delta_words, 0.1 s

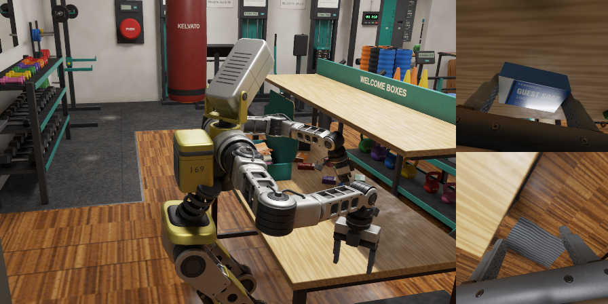R 355 670 1011, 0 100 0, 85 0 -52, 80. L 471 670 1507, 34 94 -1, 5 0 100, 85. Base. Camera 750, 1 33 94, 100 -2 0

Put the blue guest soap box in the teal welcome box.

R right 0 L left 42 up 15 away 11 ccw 2 close 3 B500500500
